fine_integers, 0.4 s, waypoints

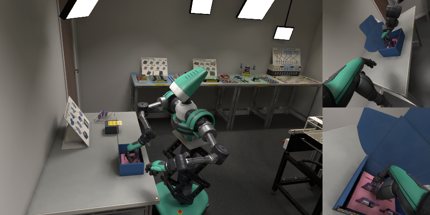R 525 139 920, 8 0 -100, 95 -31 7, 1, tips 15 38 124, 24 54 126, 6 54 124, -10 43 56, -22 42 51. L 491 458 1023, 9 -18 -98, -48 85 -20, 96, tips 15 12 123, 23 -106 124, 6 -106 125, -10 -40 66, -21 -39 60. Base. Camera 935 1327 1845, -42 -82 -40, -90 43 7
52491,13914,92005,25074,18143,957,84,1516,3811,12420,2424,5383,12579,634,5407,12419,-1004,4332,5560,-2193,4217,5072,49089,45807,102289,-7869,29799,-3103,9600,1467,1195,12287,2347,-10561,12405,614,-10642,12529,-1008,-4027,6597,-2148,-3883,5961,0,0,0

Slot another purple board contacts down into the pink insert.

52476,13890,91801,25084,18148,934,1875,1510,3074,12472,2428,6181,12579,629,6475,12521,-995,4115,6301,-2097,3968,5631,49117,45801,102276,-7871,29801,-3099,9600,1471,1205,12284,2339,-10610,12378,613,-10660,12526,-1017,-4038,6589,-2081,-3886,6004,-11,-4,3
